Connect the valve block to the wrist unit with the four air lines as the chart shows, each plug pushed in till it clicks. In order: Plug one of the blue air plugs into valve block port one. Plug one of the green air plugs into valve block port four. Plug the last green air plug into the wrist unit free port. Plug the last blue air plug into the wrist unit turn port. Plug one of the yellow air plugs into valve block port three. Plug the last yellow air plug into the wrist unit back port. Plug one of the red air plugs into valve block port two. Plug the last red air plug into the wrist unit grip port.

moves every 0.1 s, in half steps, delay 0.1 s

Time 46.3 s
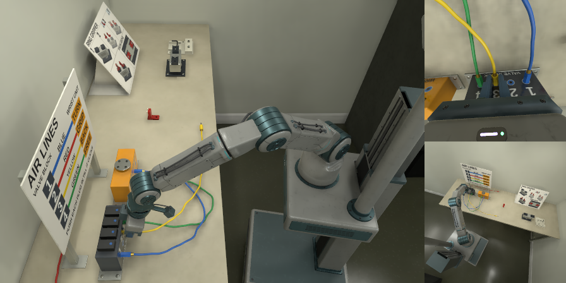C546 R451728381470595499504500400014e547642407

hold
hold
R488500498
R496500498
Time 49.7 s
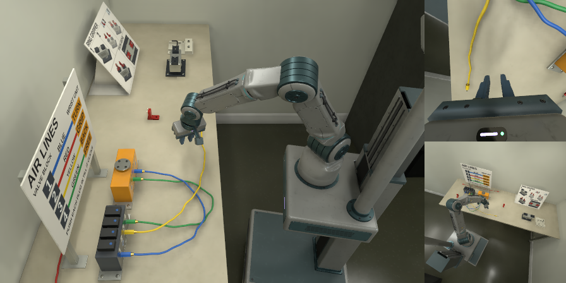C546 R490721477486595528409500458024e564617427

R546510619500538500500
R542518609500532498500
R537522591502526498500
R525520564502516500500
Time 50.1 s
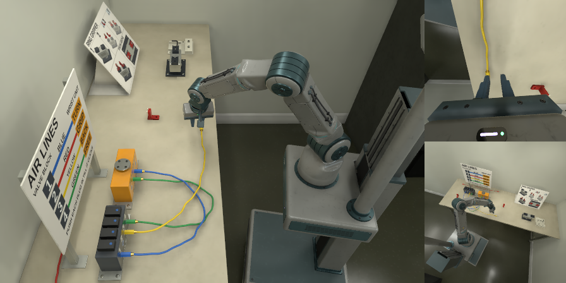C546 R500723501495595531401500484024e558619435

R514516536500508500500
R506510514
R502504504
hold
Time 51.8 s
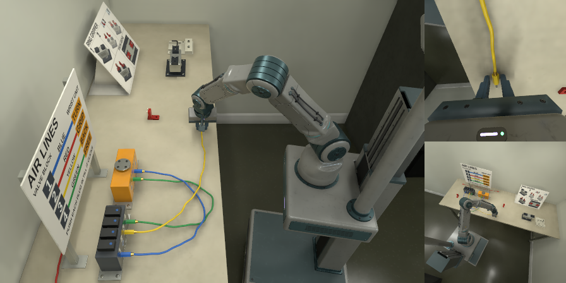C546 R504739511498595531400500493024e548626442

hold
hold
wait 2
R494474490
R486450478500498500500
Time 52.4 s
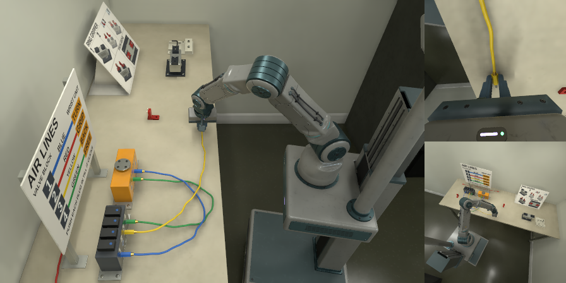C546 R504739511498595531400500493014e548626442

R469434452502488500500
R455438433502476500500
R447456419500460500500
R445474419500448500500
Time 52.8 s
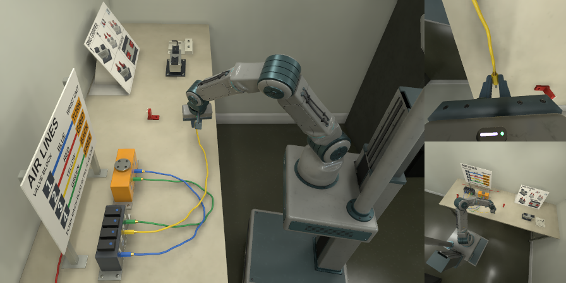C546 R497726500494595532402500481014e555621435

R445488423500442500500
R447494423500440500500
R451494427498440500500
R453494429498440500500
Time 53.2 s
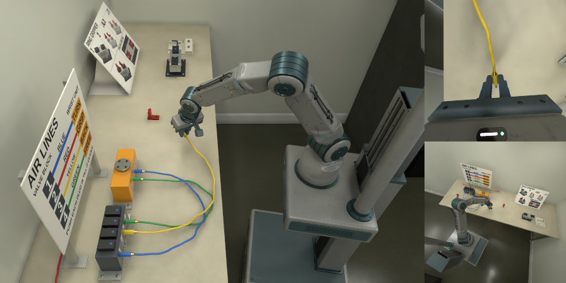C546 R485724483482595527418501442014e559618434

R453494429498440502500
R453494427500438502500
R453494427500440500500
R453496427500440500500
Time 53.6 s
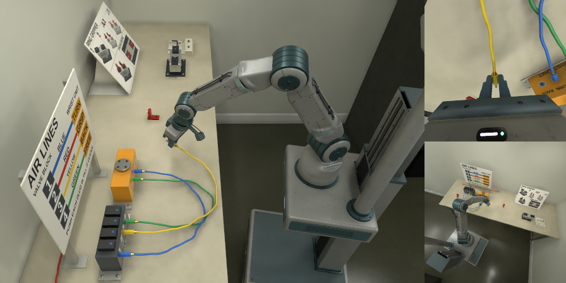C546 R475722468472595516451500413014e561616438

R447502425498440500500
R443506427498442500500
R443518443500452500500
R449528463500464502500
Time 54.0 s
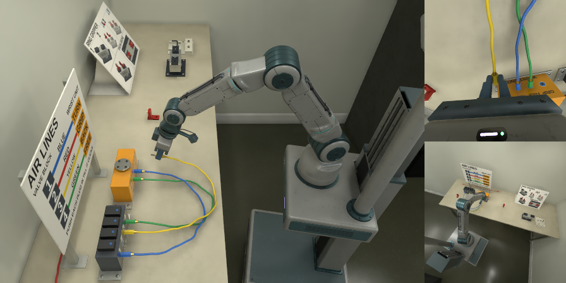C546 R462724452469595502495501400014e554620442

R464526482498480502500
R478518494
R490508498500500500500
hold
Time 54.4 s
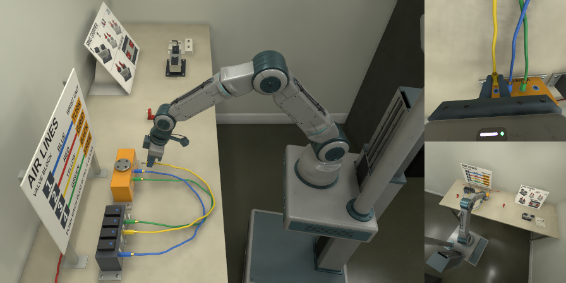C546 R457728450468595499504500400014e549625444

hold
hold
hold
R490502502
R480502504
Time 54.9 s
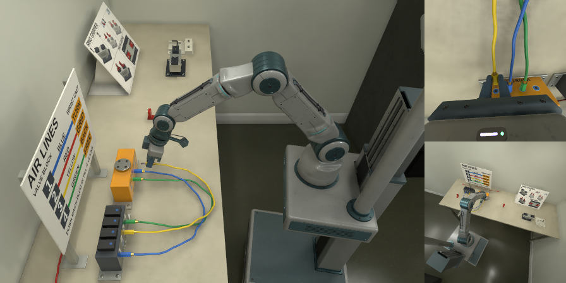C546 R457728450468595499503500400014e549625444

R476504504
R482502502e488512494
R486500500
R484498498
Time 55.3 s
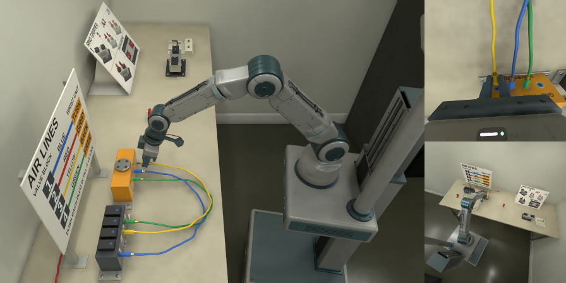C546 R452729450468595499503500400014e546627444

R482498500
R480500500
R476500500
R476500500
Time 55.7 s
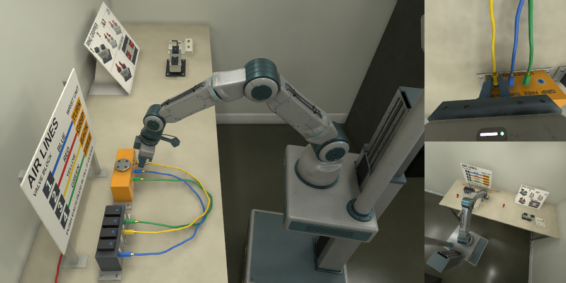C546 R449729450469595499504500400014e543630443

R476500500
R478500502
R482500502
hold
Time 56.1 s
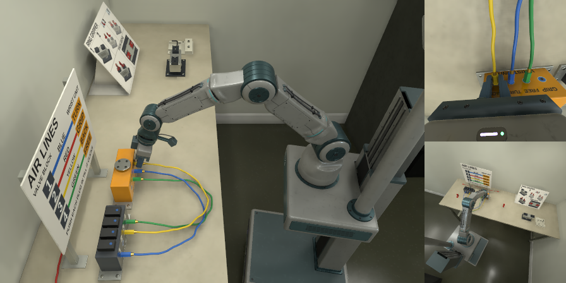C546 R448729450470596499504500400014e542632443

hold
R488500500
R496500500
R500500500
R502498500
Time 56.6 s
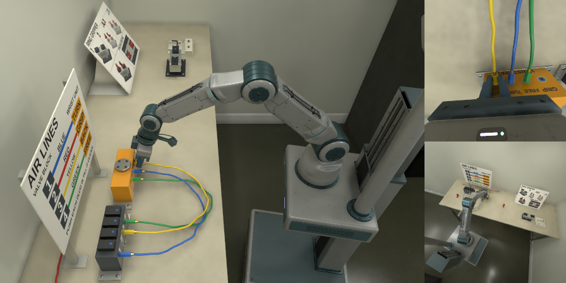C546 R448729450469595499504500400014e543631443

hold
R502498502
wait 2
R500498500
R500498500500500500514
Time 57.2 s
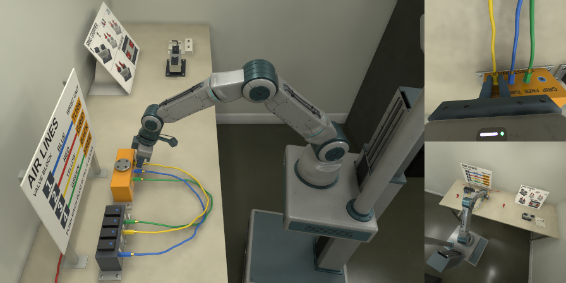C546 R448729450468595499504500400014e543630443

R498498500500500500510
hold
hold
hold
hold
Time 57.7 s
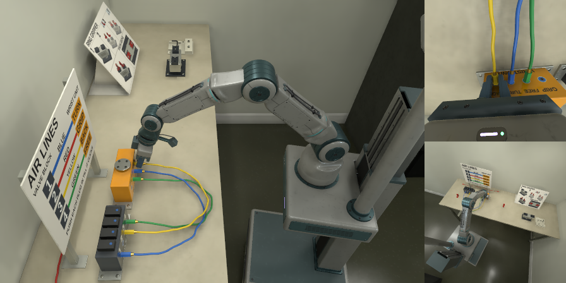C546 R448729450469595499504500400014e543631443

hold
hold
R504496500
R512476502
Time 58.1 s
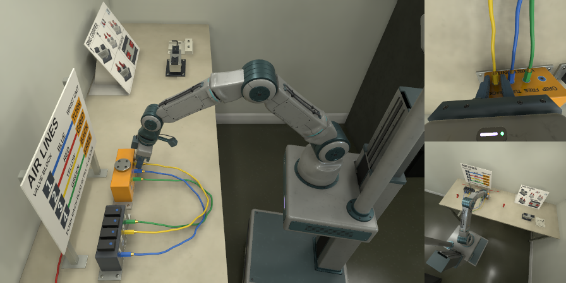C546 R448728450469595499504500400024e543630443

R524452502
R544428501
R562416503
R574416503
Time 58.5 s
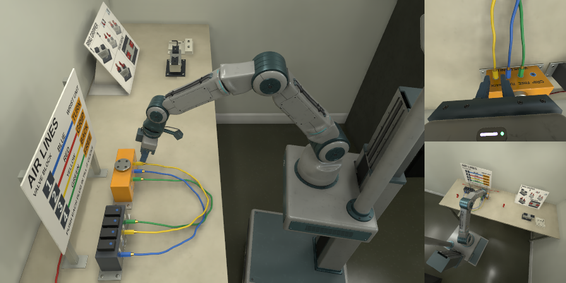C546 R454717450468595499504500400024e549624443

R576424503
R562440501
R546458501
R524480502
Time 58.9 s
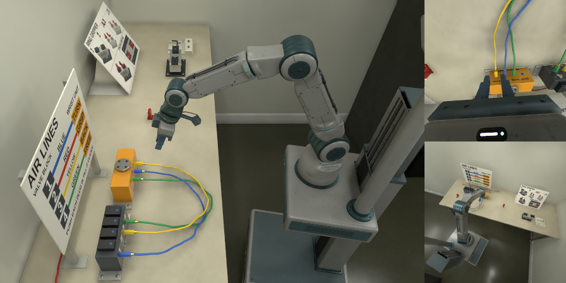C546 R468703451468595499504500400024e566612444

hold
hold
hold
hold
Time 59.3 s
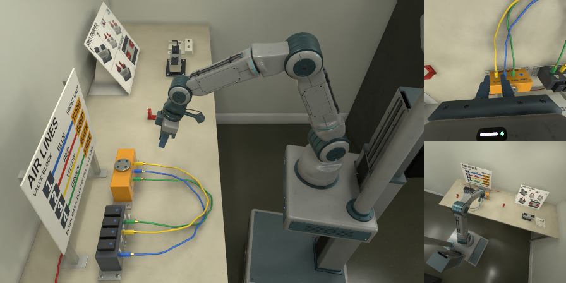C546 R470701451468595499503500400024e569611445

B500500497
B500500491
B500500484
B500500476
R500500502 B500500470
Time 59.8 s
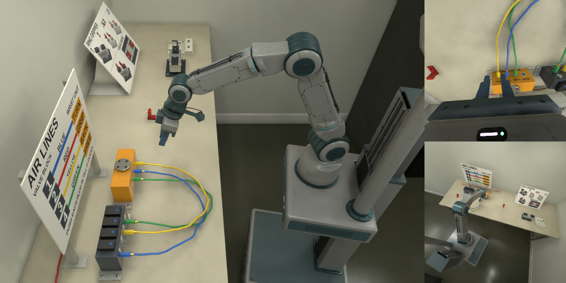C546 R470701454469595500501500400024e569611446

B500500464
B500500459
R500500502 B500500453
B500500448
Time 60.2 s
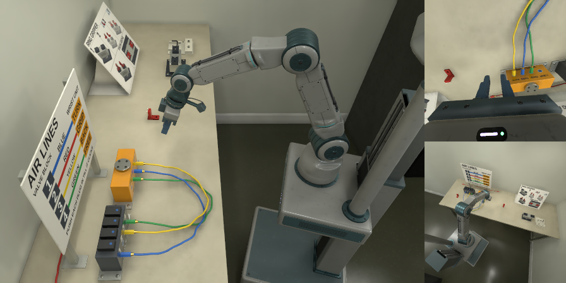C546 R472701470469595503491500400024e569611452

B500500442
B500500437
R502498502 B500500433
B500500429
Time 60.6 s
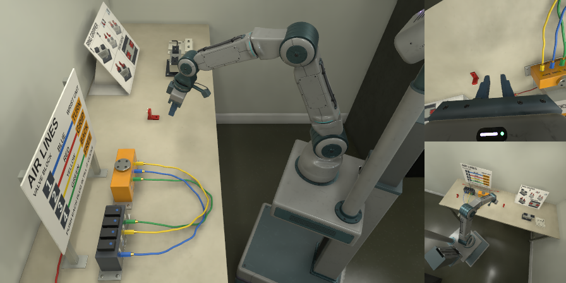C546 R477701495470595508475500403024e571611461

B500500425
B500500421
B500500418
B500500415
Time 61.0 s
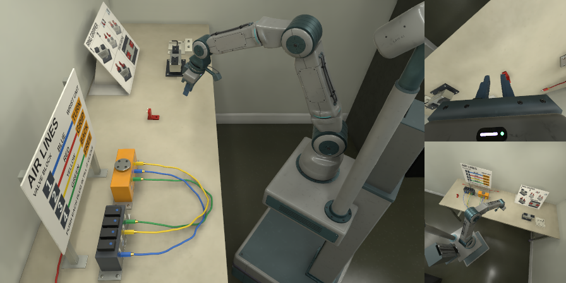C546 R493701530472595515453500412024e576611476

B500500413
R500500502 B500500412
B500500411
B500500410
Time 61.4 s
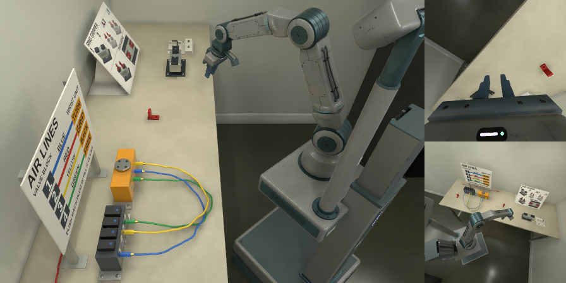C546 R518701561477595521432500426024e585611488

B500500410
B500500410
B500500412
B500500413
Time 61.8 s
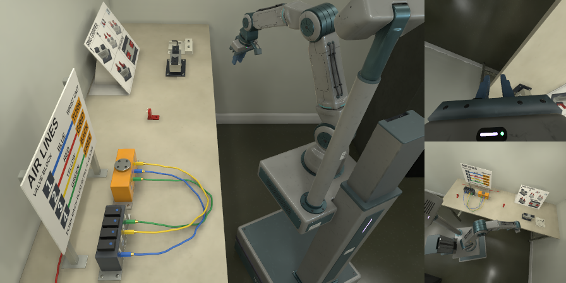C546 R551701586483595527416500446024e597611498

B500500415
B500500417
B500500421
R500500498 B500500424
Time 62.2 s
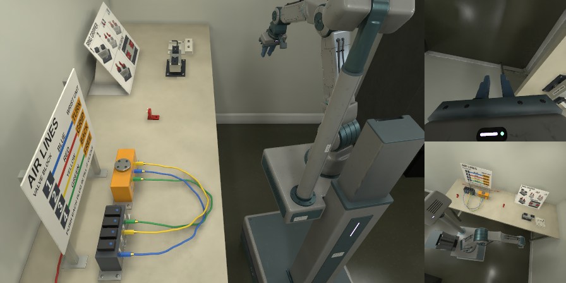C546 R582701599489595530406500466024e606611503

B500500428
B500500432
B500500437
B500500442
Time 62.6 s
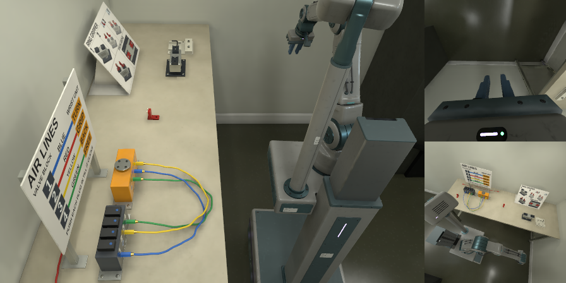C546 R614701605496595531401500486024e618611506

R498500500 B500500447
B500500453
B500500459
B500500465
